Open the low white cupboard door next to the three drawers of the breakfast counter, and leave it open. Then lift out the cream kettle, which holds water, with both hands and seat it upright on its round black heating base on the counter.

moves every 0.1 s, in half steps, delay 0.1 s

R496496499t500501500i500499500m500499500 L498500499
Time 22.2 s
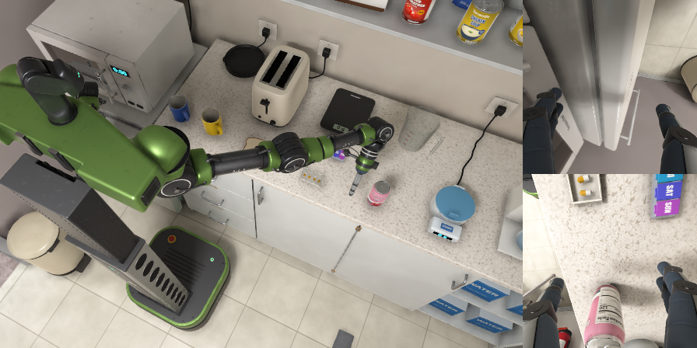C561 R589834429500600500545500589126t500425646i512574647m488574647e518763413 L304861524484588545453533419126t500575645i512426647m488426647e337824430

R501502498502500494500t500509500i500491500m500491500 L504498486501500503500
R507512500504500486500t500512500i500488500m500488500 L517492466501498510500
R509522497508498477500t500511500i500489500m500489500 L534486441504500519500
R505524492510498470500t500510499i500490499m500490499 L550478420504502527500
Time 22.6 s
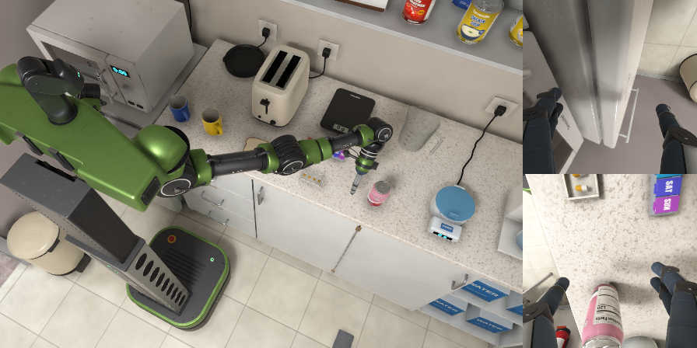C561 R591836429507600502544495590109t500436646i512562647m488562647e515770411 L307860519479586546451531418126t500575645i512426647m488426647e338823424

R494522484511500464500t500511500i500489500m500489500 L562476412507510526500
R479514481512502460500t500511500i500489500m500489500 L574476412509516523500
R460504477513502458500t500512500i500488500m500488500 L577480414509524515500
R444494473514504459500t500511500i500489500m500489500 L577482414509528508500
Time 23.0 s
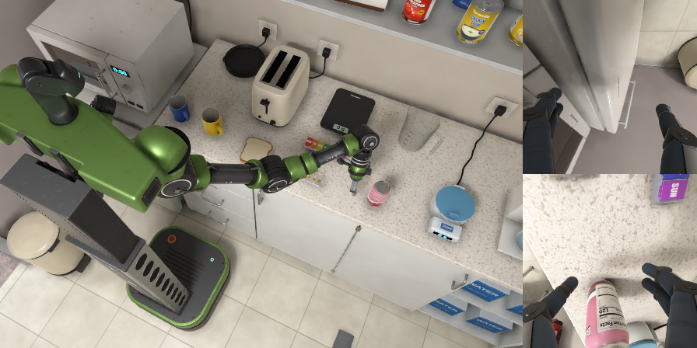C561 R590839427526596508542481589086t500448646i512551647m488551647e505788407 L318856505470581551442527423126t500575645i512426647m488426647e335821409

R428486468516506460500t500511500i500489500m500489500 L574486412504532498500
R414482461520508463500t500511500i500488500m500488500 L572492408499534490500
R400480456525510466500t500503500i500498500m500498500 L571502413494534484500
R390482453528512471500t500511498i500491499m500491499 L571512420490534479500
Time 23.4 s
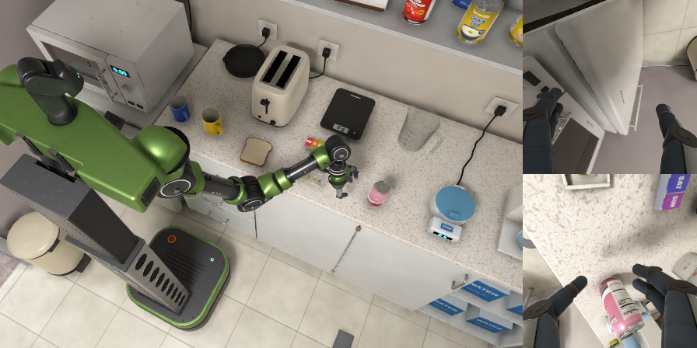C561 R575837420551584518538460583059t500461646i512537647m488537647e478812396 L333854488483580558427530438126t500575645i512426647m488426647e318813389

R387490453530514479500t500502500i500499500m500499500 L575518432486534477500
R388502456534516488500t500510498i500491499m500491499 L578518443486534477500
R395516460537516498500t500500501i500499500m500499500 L583514454487534475500
R400530463539518506500t500508499i500493499m500493499 L588512460487532472500
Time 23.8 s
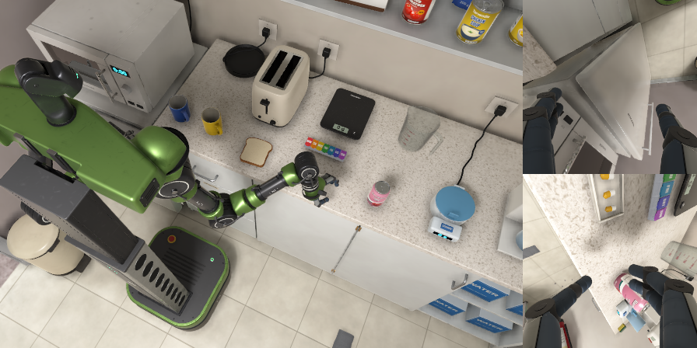C561 R556837412560574529541440569046t500468645i512532646m488532646e455821386 L347857477505585553420536451126t500575645i512426647m488426647e305808389

R406538468537518512500t500497501i500501500m500501500 L592506464488532471500
R410544470534518517500 L596504467488532471500
R412546474532516521500 L600500467490532472500
R413550477532518523500 L603498467490532472500
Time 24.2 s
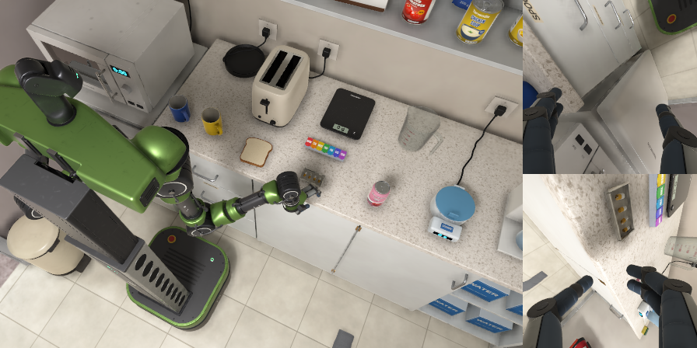C561 R539844407558572538553431550049t500466646i512532646m488532646e438824380 L365858471529585544419546464126t500575645i512426647m488426647e299809395

R414550482531518525500 L606494466490532472500
R418552487529518526500 L607492464491530470500
R420552491529518526500 L609488461491530470500
R423554493528520527500 L610486459491530473500
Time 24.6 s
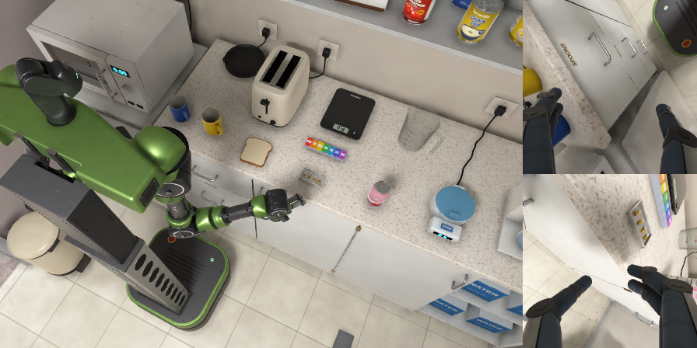C561 R524853405551573545568433530050t500466646i512532646m488532646e425823379 L384856464551580532422558476126t500575645i512426647m488426647e298811404

R426554497526520529500 L610482459491530473500
R428554501525520528500 L610480459493530474500
R430554505524520530500 L608476458495528475500
R431556507524518530500 L608474455496528476500
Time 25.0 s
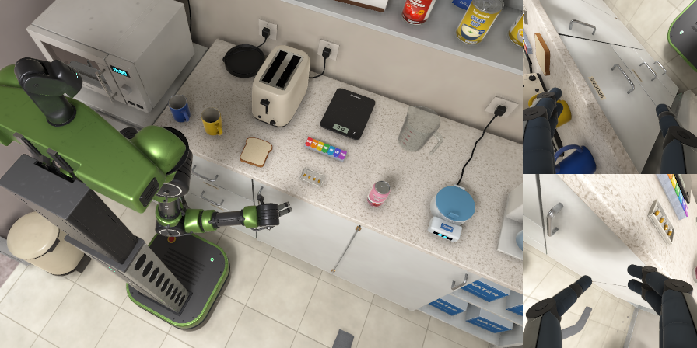C561 R511863405545573551582443510050t500466646i512532646m488532646e415821381 L404853456567572518429569487126t500575645i512426647m488426647e303816413

R433556511524518532500 L608472455496526476500
R435556515523518531500 L605468456496526476500
R439556520521518533500 L605464456499524476500
R441558521521516533500 L603462455501524477500
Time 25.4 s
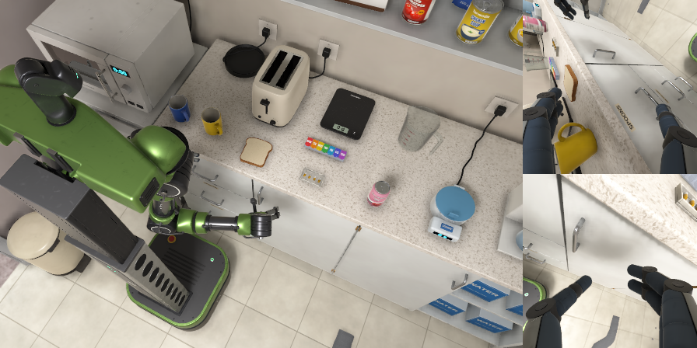C561 R499873408537574557591460493050t500466646i512532646m488532646e410820382 L424847448578562505438579496126t500575645i512426647m488426647e311820421

R441558524523516534500 L602458454501522477500
R445558526521516533500 L600456453500522478500
R445558529521516533500 L597454453501520479500
R449558531520514532500 L594452454501518479500
